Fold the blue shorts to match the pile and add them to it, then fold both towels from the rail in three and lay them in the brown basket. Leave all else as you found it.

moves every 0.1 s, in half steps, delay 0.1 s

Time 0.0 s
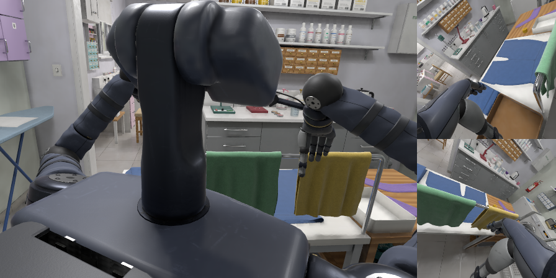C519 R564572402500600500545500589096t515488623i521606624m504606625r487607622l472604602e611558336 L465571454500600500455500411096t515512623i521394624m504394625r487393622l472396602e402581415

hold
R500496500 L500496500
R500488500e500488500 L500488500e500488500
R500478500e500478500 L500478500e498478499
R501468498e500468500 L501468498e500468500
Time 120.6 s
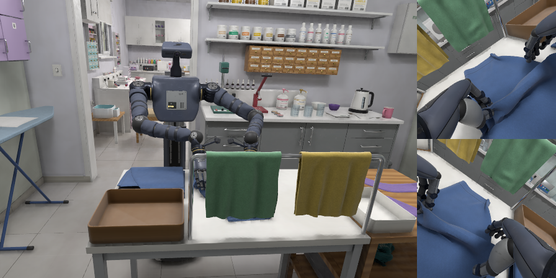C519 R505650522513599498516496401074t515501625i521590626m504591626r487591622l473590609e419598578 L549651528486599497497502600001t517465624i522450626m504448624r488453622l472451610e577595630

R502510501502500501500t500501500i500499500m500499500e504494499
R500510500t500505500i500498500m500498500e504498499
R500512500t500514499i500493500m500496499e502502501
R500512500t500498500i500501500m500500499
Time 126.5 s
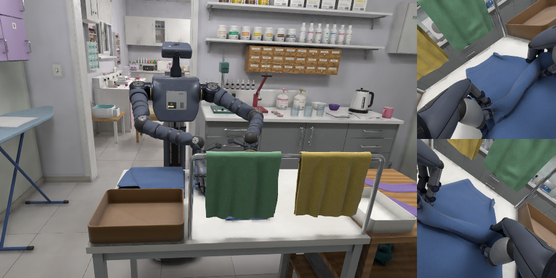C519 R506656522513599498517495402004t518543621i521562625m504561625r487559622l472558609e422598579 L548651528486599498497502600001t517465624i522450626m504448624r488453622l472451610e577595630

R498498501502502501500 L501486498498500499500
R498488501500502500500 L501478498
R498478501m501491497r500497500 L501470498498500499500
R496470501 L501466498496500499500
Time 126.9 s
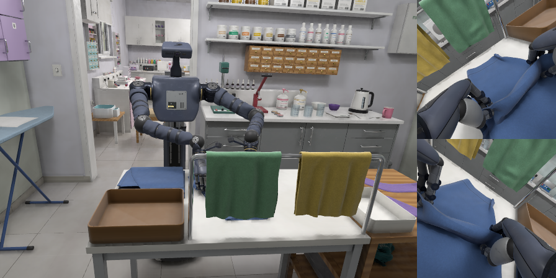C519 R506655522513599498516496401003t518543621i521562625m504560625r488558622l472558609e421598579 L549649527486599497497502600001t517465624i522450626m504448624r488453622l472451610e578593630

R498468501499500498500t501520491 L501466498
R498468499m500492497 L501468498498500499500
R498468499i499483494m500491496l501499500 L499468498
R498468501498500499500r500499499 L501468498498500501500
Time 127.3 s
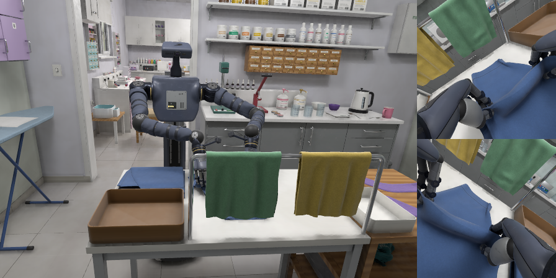C519 R506649522514599497516495401003t518543621i521562625m504559625r488556622l472558609e419596578 L549641527487599495497504600001t517465624i522450626m504448624r488453622l472451610e579591630

R498470501t501521490r500498499 L501466498496500501500
R498470501i500482494l500499500 L501466498
R496468501 L501466498498500499500
R498470499498500499500e494480492 L501468498498500499500
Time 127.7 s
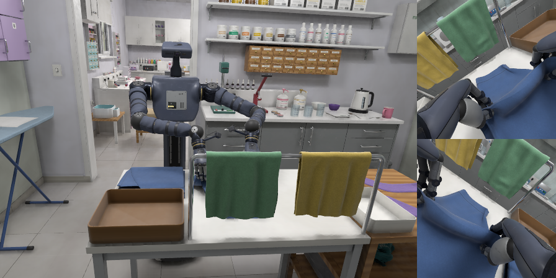C519 R505643522515599496516494401002t518543621i520562625m504559625r487555622l473557609e417593576 L549635526486599493498507600001t517465624i522450626m504448624r488453622l472451610e580589630

R498472499m501491496l500499500 L501470498498500499500
R498476501r500499500 L501474498498500499500
R499482502 L500480500498500499500
R500490500
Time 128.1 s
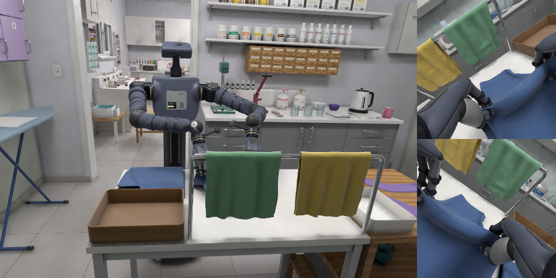C519 R505636522515599495516493402003t518543622i521562626m505559625r487554621l472556609e416590575 L549628526487599492497508600001t517465624i522450626m504448624r488453622l472451610e580587630

L500496500
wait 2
Rt500522489
Ri499482493
R500494500498500501500 L500494500
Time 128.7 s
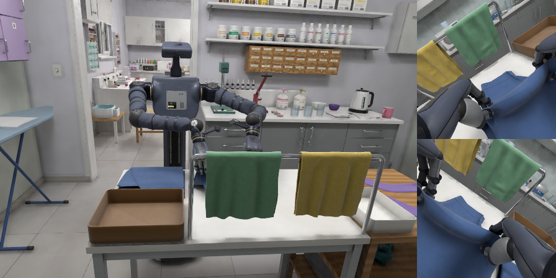C519 R505635522515599495516493402003t518543622i521562626m505559625r487554622l473555609e416589575 L549627525487599491497509600001t517465624i522450626m504448624r488453622l472451610e580586630

R498484499 L500486500498500499500
R498472499496500499500m500490496 L499472498496500499500
R499462498494500498500 L499462498496500499500
R499454498494500500500 L501456498496500499500
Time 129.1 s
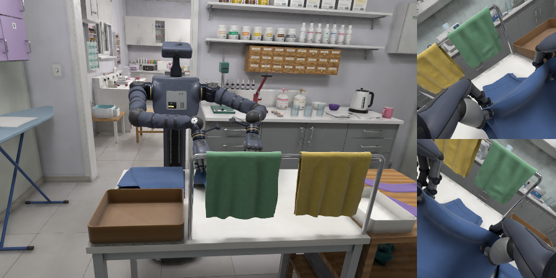C519 R505631522515599493516490402002t519542622i522562626m504558625r487554622l473555609e416588574 L549623525487599490498510599001t517465624i522450626m504448624r488453622l472451610e581586630

R499452498496500501500 L501454498494500498500
R501452496496500501500r500499500 L501454498494500500500e504482499
R501452496494500500500 L501452496496500501500e504478499
R499452496494500498500 L501452496496500499500
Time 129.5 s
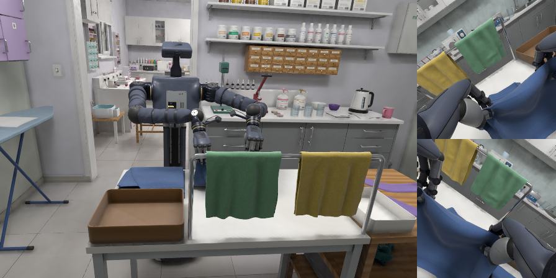C519 R505621521514598489516486402002t519542622i522562626m504558625r487554622l473555609e416584573 L549613524487598486498514599001t517465624i522449626m504448624r488453622l472451610e581583630

R497452495494500498500 L499452498496500499500
R497452495494500500500e497472495 L499454498494500498500
R497452497e497470495 L499452498494500500500
R497454497496500501500e497478497 L498452499496500501500
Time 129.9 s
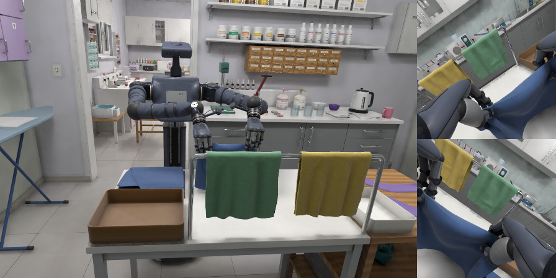C519 R504610519515598484516482403002t519542622i522562626m504558626r487553622l473555609e415579572 L549603523488598482498518598001t517465624i522449626m504448624r488453622l472451610e582579629

R495454494494500498500e499478496 L494452498496500499500
R493452494 L490454497496500499500
R489452495496500501500 L490454497496500499500
R489454495494500500500 L490454499494502498500
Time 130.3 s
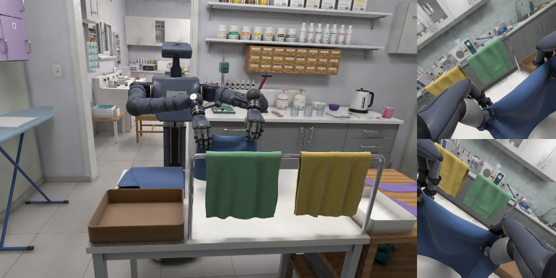C519 R503600518515597481516479403002t519543622i522562626m504558626r487553622l473555609e414574571 L548593522488597479498521598001t517465624i522449626m504448624r488453622l472451610e581576628

R492456493 L488454499
R491464495496500499500 L490464499496500499500
R493472496 L492472498
R494486498 L496484501
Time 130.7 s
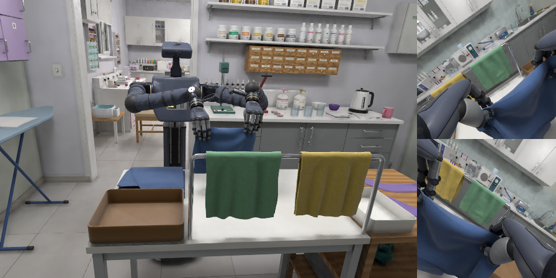C519 R502592517516596478516476404002t519543622i522562626m504558626r487553622l473555609e413570571 L546585522489596476498524597001t517465624i522449626m504448624r488453622l472451610e581573626

R498494499
hold
L500498500
hold
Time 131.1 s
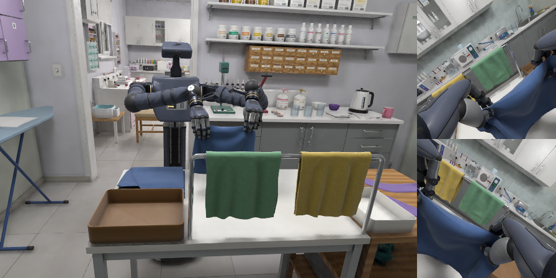C519 R501590516516596478516476404002t519543622i522562626m504558626r487553622l473555609e413569571 L546583522489596476498524597001t517465624i522449626m504448624r488453622l472451610e580573626

hold
hold
hold
hold
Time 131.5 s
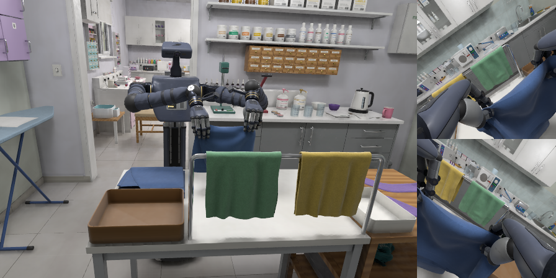C519 R501590516516596478516476404002t519543622i522562626m504558626r487553622l473555609e413569571 L546583522489596476498524597001t517465624i522449626m504448624r488453622l472451610e580573626

L499498502
hold
hold
hold
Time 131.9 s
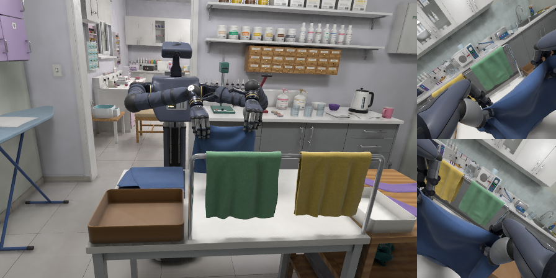C519 R501590516516596478516476404002t519543622i522562626m504558626r487553622l473555609e413569571 L546583522489596476498524597001t517465624i522449626m504448624r488453622l472451610e580573626

hold
hold
hold
hold
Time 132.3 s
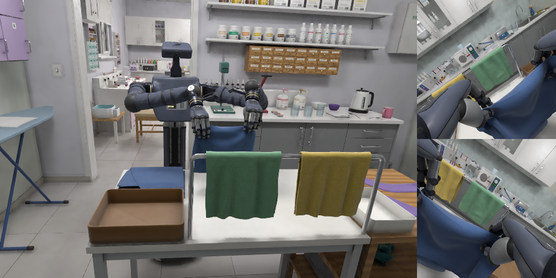C519 R501590516516596478516476404002t519543622i522562626m504558626r487553622l473555609e413569571 L546583522489596476498524597001t517465624i522449626m504448624r488453622l472451610e580573626

hold
hold
hold
hold
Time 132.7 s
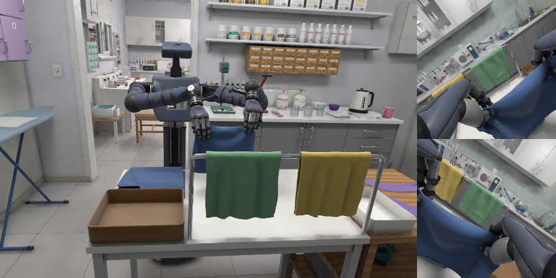C519 R501590516516596478516476404002t519543622i522562626m504558626r487553622l473555609e413569571 L546583522489596476498524597001t517465624i522449626m504448624r488453622l472451610e580573626

hold
hold
hold
hold
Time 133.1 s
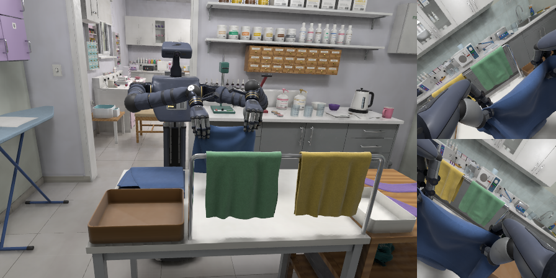C519 R501590516516596478516476404002t519543622i522562626m504558626r487553622l473555609e413569571 L546583522489596476498524597001t517465624i522449626m504448624r488453622l472451610e580573626

hold
hold
hold
hold
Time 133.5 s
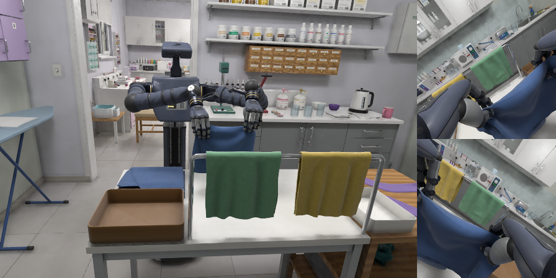C519 R501590516516596478516476404002t519543622i522562626m504558626r487553622l473555609e413569571 L546583522489596476498524597001t517465624i522449626m504448624r488453622l472451610e580573626

hold
hold
hold
hold
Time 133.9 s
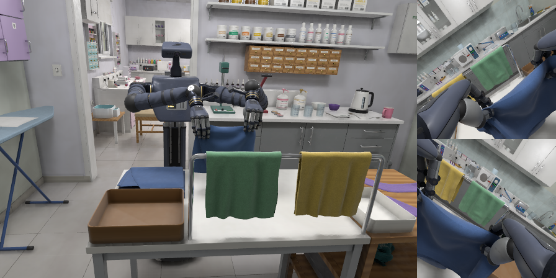C519 R501590516516596478516476404002t519543622i522562626m504558626r487553622l473555609e413569571 L546583522489596476498524597001t517465624i522449626m504448624r488453622l472451610e580573626

hold
hold
hold
hold
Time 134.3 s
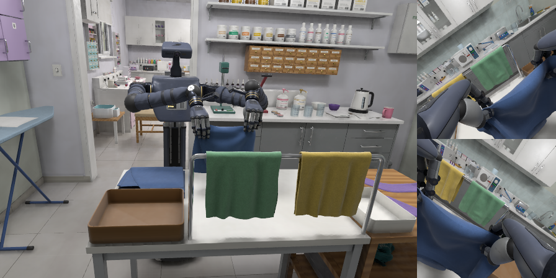C519 R501590516516596478516476404002t519543622i522562626m504558626r487553622l473555609e413569571 L546583522489596476498524597001t517465624i522449626m504448624r488453622l472451610e580573626

hold
hold
hold
hold
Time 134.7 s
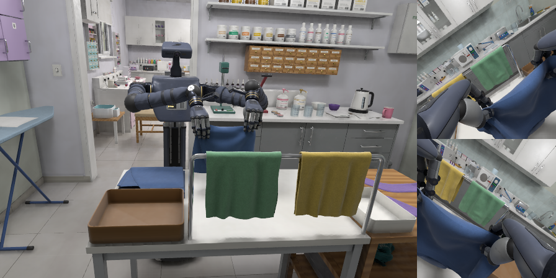C519 R501590516516596478516476404002t519543622i522562626m504558626r487553622l473555609e413569571 L546583522489596476498524597001t517465624i522449626m504448624r488453622l472451610e580573626

hold
hold
hold
R494496500 L496494501
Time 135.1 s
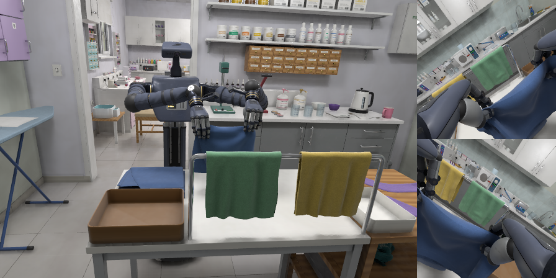C519 R501590516516596478516476404002t519543622i522562626m504558626r487553622l473555609e413569571 L546583522489596476498524597001t517465624i522449626m504448624r488453622l472451610e580573626

R487494501 L489492501498500501500
R482490499498500499500 L484488499
R478488498 L480488498
R471484498 L473484499
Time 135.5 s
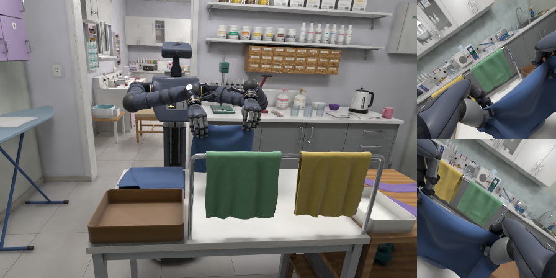C519 R499589516516596477516475404002t519543622i522562626m504558626r487553622l473555609e411569570 L543581522488596475498525597001t517465624i522449626m504448624r488453622l472451610e580573625

R468484497e468488497 L470482497
R462482495498498501500 L466482496498500499500
R458480494 L460480495
R454480493498500499500 L456480494498500499500
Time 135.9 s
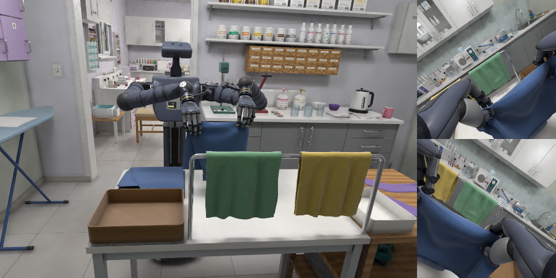C519 R491586515516596476516474405002t519543622i522562626m504558626r487553622l473555609e404567570 L536578521488596474498526597001t517465624i522449626m504448624r488453622l472451610e578571622

R450480492 L454480493
R448484491498500499500 L452484492498500501500e482488476
R448488491 L452486492496500501500e483486479
R448488491498500499500 L452488492
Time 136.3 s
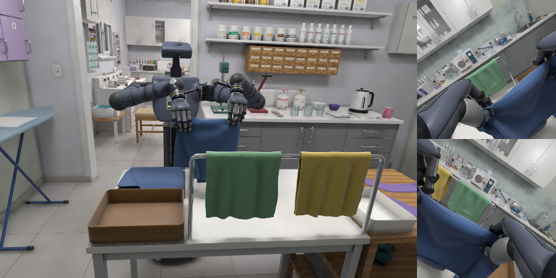C519 R480582513516595475516472405002t519543622i522562626m504558626r487553622l473555609e395567570 L526575519488595473498527596001t517465624i522449626m504448624r488453622l472451610e574569617

R448488491498500499500 L450490492498500499500
R447492489498500501500e452494507 L451490490498500499500
R446492486498500501500 L449490489496500499500
R446492486498500499500 L448492487
